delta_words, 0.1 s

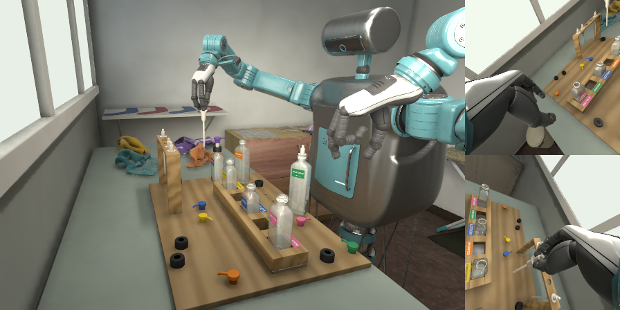R -94 117 969, -1 100 0, -43 0 -90, 5, tips 15 36 125, 24 57 126, 6 54 125. L 212 135 495, -1 98 21, 100 0 3, 25, tips 15 -19 124, 15 -74 125, 7 -44 74. Base. Camera 447, 0 28 96, 100 -2 0

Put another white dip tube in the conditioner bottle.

R right 52 down 14 near 10 tipaway 0 close 5t502506498i499495498m500499499 L right 0 close 1t500500500i500500500m500500499 B500500500
